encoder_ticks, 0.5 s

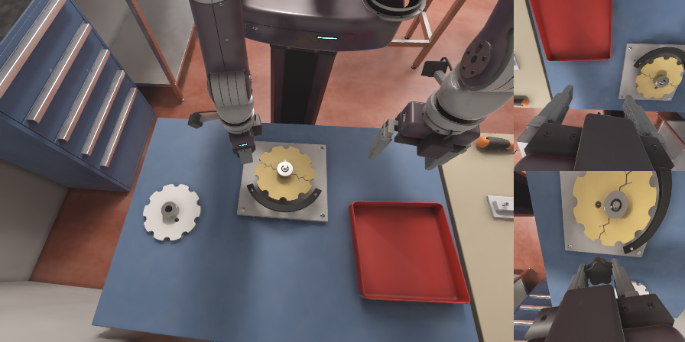R joints -20 30 34 99 1 16 -97, 389 -68 983, 0 1 -100, 90 44 1, 45. L joints 12 14 28 110 -1 28 -11, 383 259 1082, 0 1 -100, 0 -100 -1, 94. Torso joints 857. Base. Camera 649 61 1498, -37 -15 -92, -25 97 -6
1823,2387,2439,3177,2065,2233,939,45,2183,2206,2368,3300,2039,2362,1922,94,857,0,0,2048

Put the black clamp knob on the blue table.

2002,2388,2468,3201,2036,2181,1403,35,1970,2281,2415,3269,2039,2269,2136,94,857,0,0,2048
